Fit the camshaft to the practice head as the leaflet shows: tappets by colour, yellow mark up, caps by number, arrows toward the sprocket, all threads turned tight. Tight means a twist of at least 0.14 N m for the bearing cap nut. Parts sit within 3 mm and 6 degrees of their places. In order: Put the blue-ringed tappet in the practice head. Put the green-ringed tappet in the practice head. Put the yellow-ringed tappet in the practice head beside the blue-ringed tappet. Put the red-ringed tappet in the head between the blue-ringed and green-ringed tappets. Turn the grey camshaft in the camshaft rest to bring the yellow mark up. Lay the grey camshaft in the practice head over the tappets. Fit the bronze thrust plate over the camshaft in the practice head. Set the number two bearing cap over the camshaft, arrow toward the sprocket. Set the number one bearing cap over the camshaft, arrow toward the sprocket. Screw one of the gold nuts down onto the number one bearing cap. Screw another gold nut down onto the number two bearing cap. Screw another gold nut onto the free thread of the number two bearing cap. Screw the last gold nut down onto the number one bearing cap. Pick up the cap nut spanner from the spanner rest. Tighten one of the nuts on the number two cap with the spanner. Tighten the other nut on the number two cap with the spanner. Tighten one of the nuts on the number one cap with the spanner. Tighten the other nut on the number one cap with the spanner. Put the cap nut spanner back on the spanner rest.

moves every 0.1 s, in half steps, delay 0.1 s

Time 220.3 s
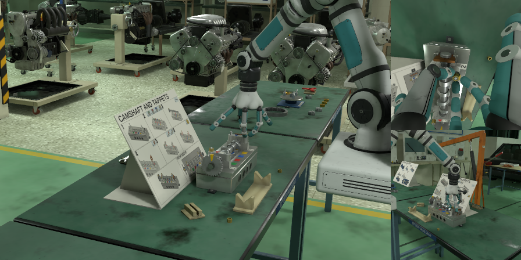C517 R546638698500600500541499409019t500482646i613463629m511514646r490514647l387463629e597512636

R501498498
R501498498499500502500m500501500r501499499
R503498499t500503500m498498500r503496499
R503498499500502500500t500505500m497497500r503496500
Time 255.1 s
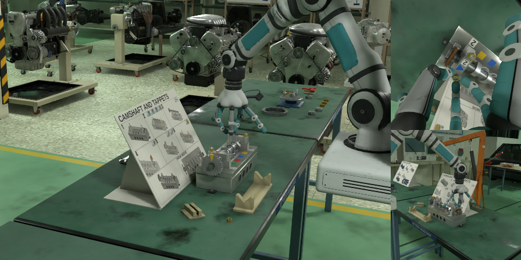C517 R534637702500600500442500418019t500483646i613464629m511514646r490514646l389464631e590517640

R503498499502396501500
R500498500502398501500
R501498498500398500500
R503498499500422500500
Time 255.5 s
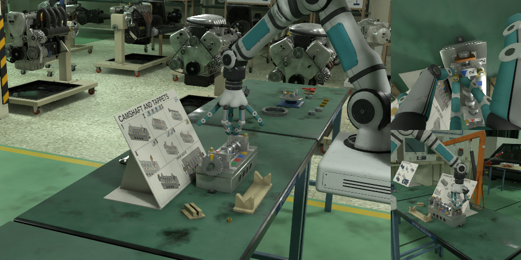C517 R534637703500600500515500401019t500483646i613464629m511514646r490514646l389464631e590517640

R502498501500464500500
R502498501
hold
Rl498499498
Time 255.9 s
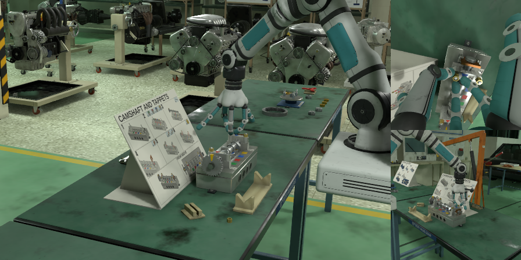C517 R534637703500600500549500413019t500483646i613464629m511514646r490514646l389464631e590517640

Rt500503500m498498500r502498500
Rt500505500m497497500r503497500
R503500499500502500500m497497500r503497500
R503500499500504500500t500505500m497496500r503496500
R501498498500510500500t500499500m497496500r499500500
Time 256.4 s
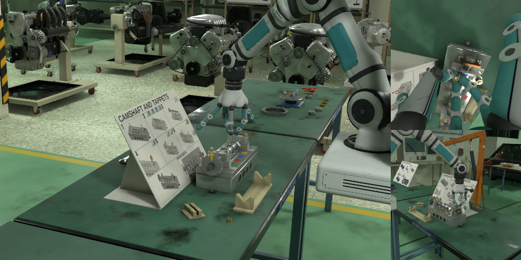C517 R534638703500600500548500412012t500486647i613464629m508512647r492512647l389464631e590517640

R501498498500520500500t500503498m499498498r501498498
R503500499500546500500t500507495i498501502m497496496r503495496l501500500
R502500501500578500500t500508496i495502505r504495497l504501504
R503498499500598500500i494502505r503496498l506502505
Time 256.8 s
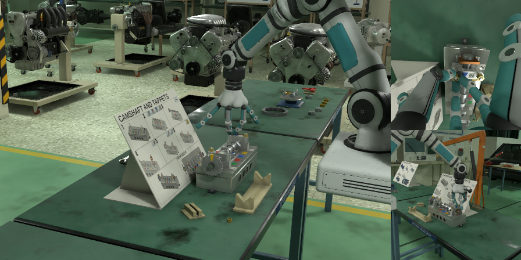C517 R534638703500600500524500403010t500487646i612464630m508511646r492510646l391464632e590517640

R503498499499604502500i494502505m496495497l506502505
R503498499499604502500t500509495i494502505m495494496r504494496l505502504
R503498499500604500500i494502505l505502504
R503498499500604500500i494502504
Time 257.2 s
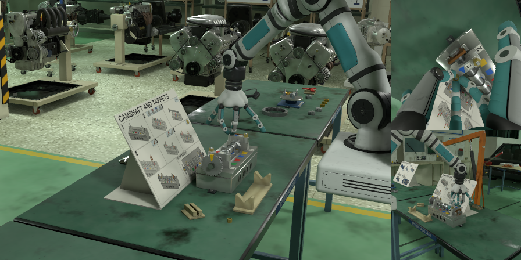C517 R534638703500600500450500414010t500488646i605466636m508511646r492510646l397467638e590517640

R501498498500604500500t500509495i493502504m495493496
R503498499500604500500i493502504
R503498499500604500500i493502504
R501498498500606500500i493502504
